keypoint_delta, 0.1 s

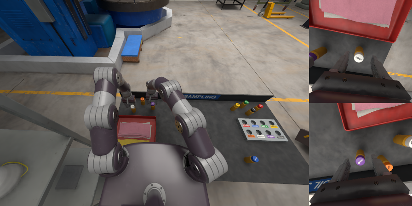R -21 745 513, 0 100 0, -100 0 4, 65. L -202 746 483, 0 100 -1, -100 0 3, 65. Base. Camera 875, 0 82 57, 100 0 0

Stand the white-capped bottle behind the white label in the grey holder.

R500499498495500501504500501 L500499498504500501495500501 B520501500
